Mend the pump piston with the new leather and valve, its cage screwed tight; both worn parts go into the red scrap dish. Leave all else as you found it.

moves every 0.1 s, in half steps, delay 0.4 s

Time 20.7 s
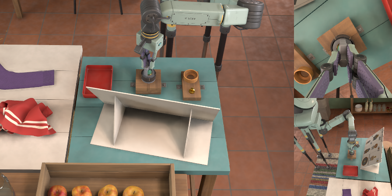C550 R505775521499600501404499527014e593728538

R502500501501394498500
R502498501501430498500
hold
R500500500502496499500
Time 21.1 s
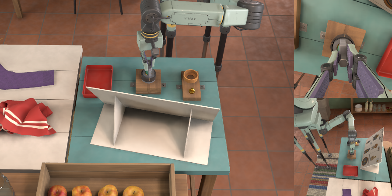C550 R505775521499600500410499456014e594729538

hold
hold
R502500501501500498512
hold
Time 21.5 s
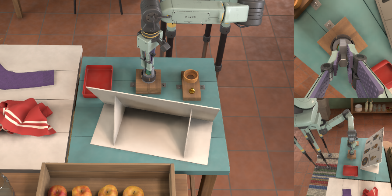C550 R505775521499600499435499424014e594727539

hold
hold
R498498499
R498492499
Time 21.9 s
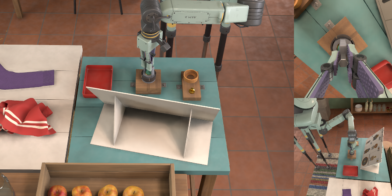C550 R505775521500600500435499424019e594726539

R500486500500502500500
R499484502500512500500
R500486500500526500500e497508495
R500492500500558500500e496524486
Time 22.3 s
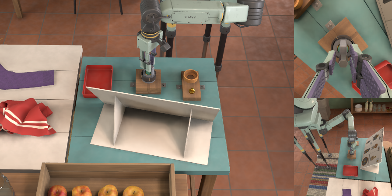C550 R505775521500600500435500424026e593726539

R500498500500588500500
R500500500500602500500
R500500500500606500500
R500500500498604499500
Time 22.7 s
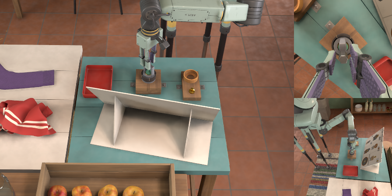C550 R505772521500600500425500434026e593728538

R500500500500604500500
R500502500500604500500e497506497
R500502500500606500500
R500500500498606499500e501490504
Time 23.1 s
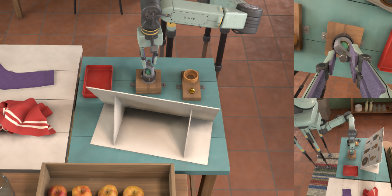C550 R505772521500600500400500501026e592735535

R500500500500606500500
R500498500500606500500e498502499
R500500500500606500500e501494502
R500500500500604500500
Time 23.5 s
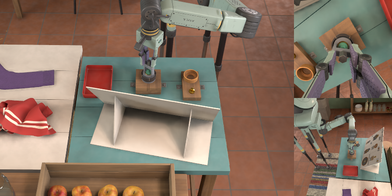C550 R505772521500600500428500570026e591736535

R502500501500606500500e501494502
R500502500500604500500
R500498500500606500500e499504498
R500500500500606500500e500498500
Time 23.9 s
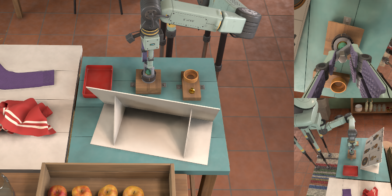C550 R505772521500600500498500600026e591736535

R500500500500606500500
R500500500500606500500e499496502
R498500499500606500500e501494502
R500500500500604500500e500500500
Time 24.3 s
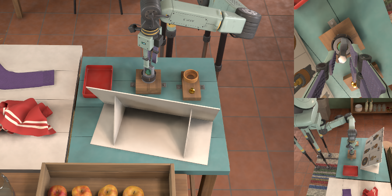C550 R505772521500600500574500567026e591736535

R500500500500604500500e502498501
R500500500500606500500
R500498500500598500500e500502500
R500502500500564500500
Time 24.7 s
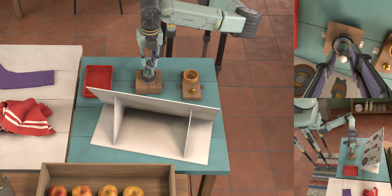C550 R505772521500600500600500497026e591736534

hold
hold
hold
R500500500500500500482
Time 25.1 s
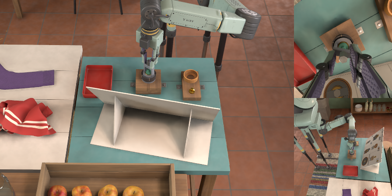C550 R505772521500600500577500437026e591736534

hold
hold
hold
hold
hold
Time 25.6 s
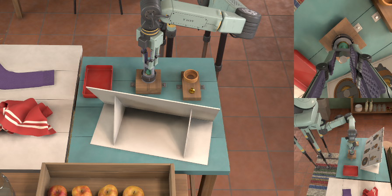C550 R505772521500600500576500435025e591736534

hold
hold
R500500500500476500500
R500500500500432500500
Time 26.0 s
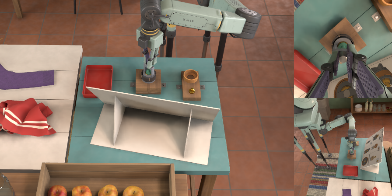C550 R505772521500600500576500435013e591736534

R500500500500400500500
R500500500500390500500
R500500500500388500500e507460519
R500500500500388500500e504468516
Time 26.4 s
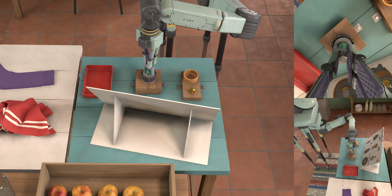C550 R505772521500600500584500445013e591735535

R500500500500388500500e500486506
R500500500500390500500e500498500
R500500500500388500500e499502498
R500500500500386500500e500502500
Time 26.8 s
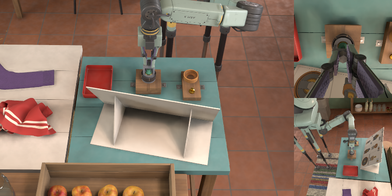C550 R505772521500600500595500531013e593727538

R500500500500386500500e500502500
R502500501500390500500e500500500
R502500501500388500500e501502498
R502500501500388500500
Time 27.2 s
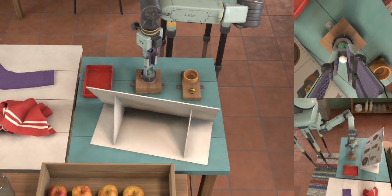C550 R505772521500600500552500586013e592727538

R500500500500388500500e500500500
R500500500500388500500e500500500
R500500500502388501500e499506498
R501500502500386500500e501496502
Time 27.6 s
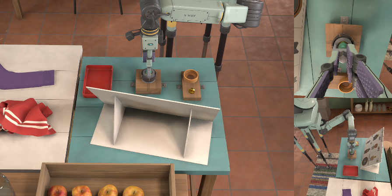C550 R505772521500600500474500597013e593726539

R499500502500390500500e501504498
R500500500500388500500e499496502
R500500500502388501500e499504498
R500500500500386500500e501496502
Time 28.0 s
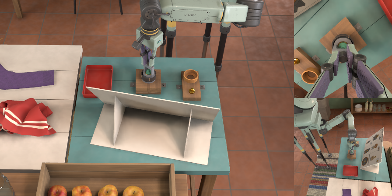C550 R505772521500600500412500548013e593727539

R499500502500414500500e500500500
R499500502500456500500
hold
hold
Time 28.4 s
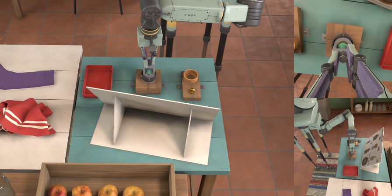C550 R505771521500600500408500460013e593727539

R500500500500500500510
R500500500500500500509
hold
hold
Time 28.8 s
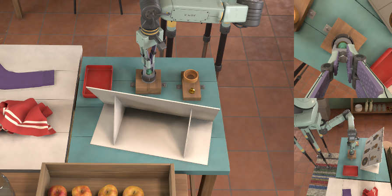C550 R505771521500600500418500443013e593727539

R500500500500506500500
R500500500500542500500
R500500500500582500500
R500500500500600500500
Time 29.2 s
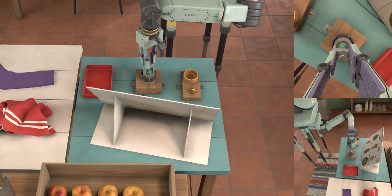C550 R505771521500600500418500443022e592727539

R500500500500604500500
R500500500500604500500e490538483
R500500500500604500500e494518492
R500502500500604500500e498502499
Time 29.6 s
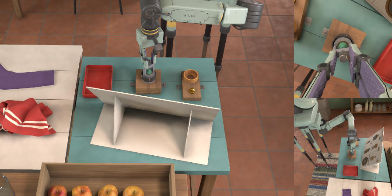C550 R505771521500600500402500478022e592731537

R500500500500604500500
R500500500500606500500e498500499
R500500500500602500500
R500500500498604499500e501492502
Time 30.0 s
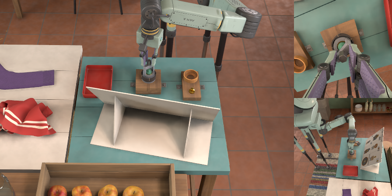C550 R505771521500600500419500559022e591735535

R500500500500606500500e501494502
R500500500500606500500
R500500500500606500500e500500500
R500500500500604500500e502498501
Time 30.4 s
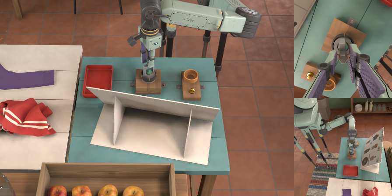C550 R505771521500600500473500596022e591736535

R500498500500604500500e500500500
R500502500500604500500e500500500
R500502500500606500500
R500500500500604500500e501492502
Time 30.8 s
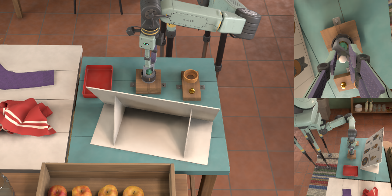C550 R505772521500600500547500588022e591735535

R500500500500606500500
R500498500500604500500e500502500
R500500500500600500500e501496502
R500500500500564500500
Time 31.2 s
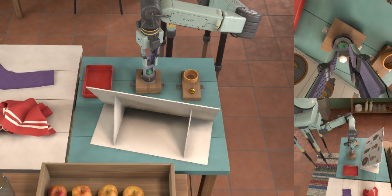C550 R505772521500600500598500522022e591736534

hold
hold
hold
R500500500500500500486
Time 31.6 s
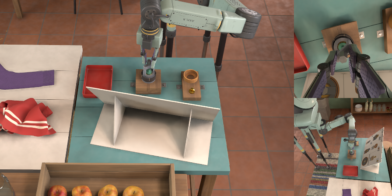C550 R505771521500600500591500459022e591735535

hold
hold
hold
hold
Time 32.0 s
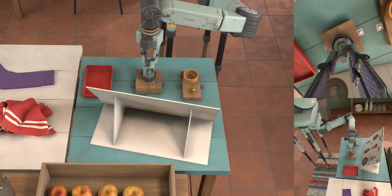C550 R505771521500600500590500457022e591735535

hold
hold
hold
R500500500500492500500
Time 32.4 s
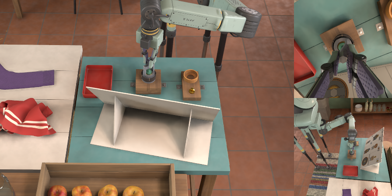C550 R505772521500600500590500457013e591736535

R500500500500458500492
R500500500500420500500
R500500500500400500500e507458519
R500500500500396500500
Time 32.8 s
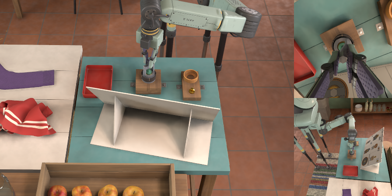C550 R505772521500600500593500462013e591735535

R500500500500394500500e502470515
R500500500500396500500e499494502
R500500500500396500500
R500500500500398500500e498500499
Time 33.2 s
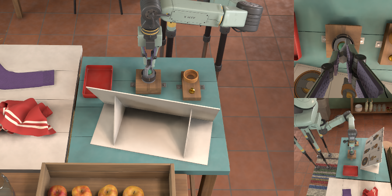C550 R505771521500600500595500533013e592728538

R500500500500394500500e500502500
R500500500500396500500e497510495
R502500501500394500500
R502500501500394500500e500500500
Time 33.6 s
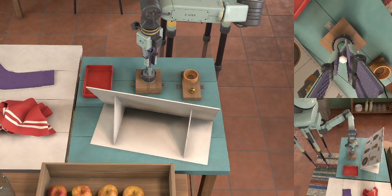C550 R505771521500600500554500584013e593726539

R502500501500396500500e500500500
R500500500502398501500e497506497
R500500500502396501500e499504498
R500500500500394500500e499496502
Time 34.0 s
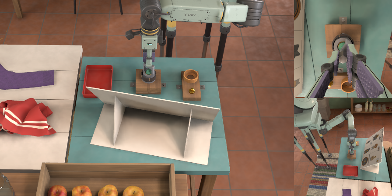C550 R505771521500600500481500598013e593727539

R501500502500394500500e500498500
R501500502500396500500e500500500
R500500500502396501500e499504498
R500500500502396501500e499496502
